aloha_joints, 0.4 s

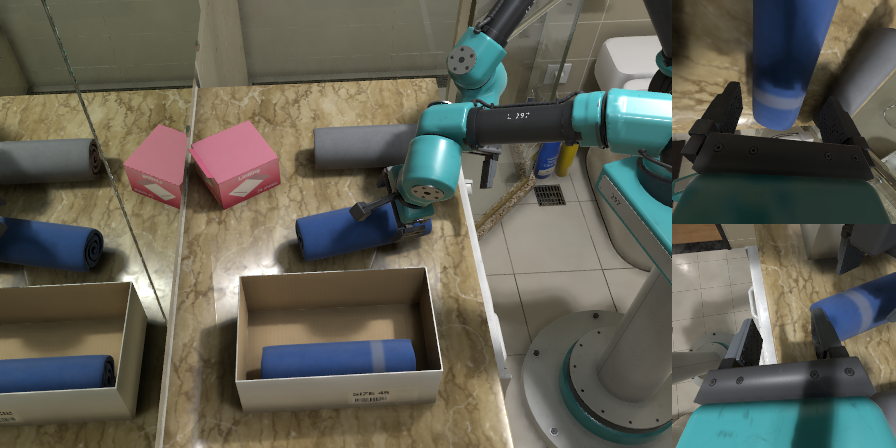R joints -1 22 113 59 32 -127, 556 -150 122, 40 70 -59, 92 -34 21, 62. L joints -31 54 70 0 49 27, 701 -140 109, 9 -40 -91, -7 -92 39, 94. Camera 1064 587 1093, -20 -58 -79, -94 34 -1
[-0.542, 0.942, 1.226, 0.004, 0.862, 0.471, 1.00, -0.022, 0.386, 1.974, 1.028, 0.553, -2.222, 0.65]

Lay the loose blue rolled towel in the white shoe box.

[-0.538, 0.988, 1.234, 0.005, 0.807, 0.467, 1.00, -0.002, 0.463, 1.951, 1.103, 0.538, -2.326, 0.65]
